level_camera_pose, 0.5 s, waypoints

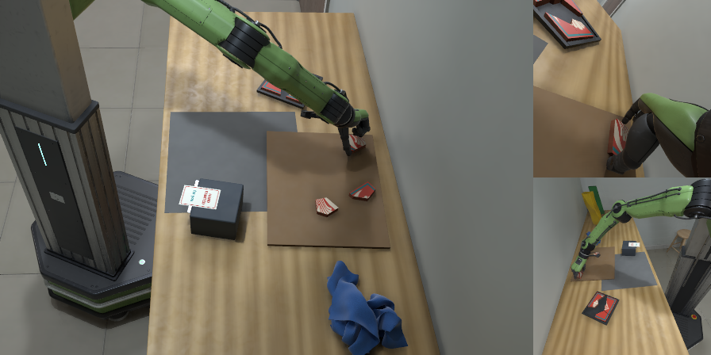R 310 1206 1144, 29 94 -17, 49 1 87, 43, tips 15 7 125, 15 86 125, 6 44 74, -10 40 66. Base. Camera 1231, 4 77 64, 100 -6 0
R577802536529594483549501587043t500500500i500500500m500500500r500500500 B500500500

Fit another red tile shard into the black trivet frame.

R577802536529594483549501587036t500505500i500494500
